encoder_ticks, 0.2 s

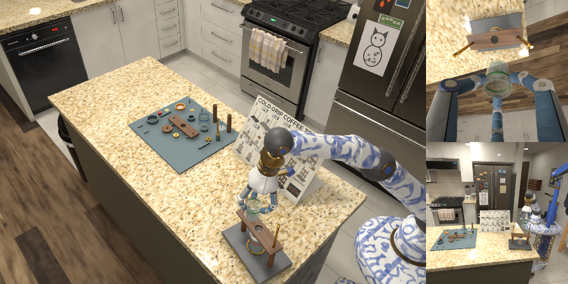R joints -43 43 36 35 -25 96 -74, 396 488 335, 8 15 -99, -74 67 4, 47, tips 0 -30 146, 28 16 146, -27 17 147. Torso joints 590. Base. Camera -36 948 1163, 60 -43 -68, -59 -81 0
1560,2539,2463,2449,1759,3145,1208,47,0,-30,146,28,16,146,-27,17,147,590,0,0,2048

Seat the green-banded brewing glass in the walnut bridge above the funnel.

1558,2540,2462,2447,1759,3146,1208,32,0,-20,142,12,9,141,-12,10,142,590,12,-32,2068
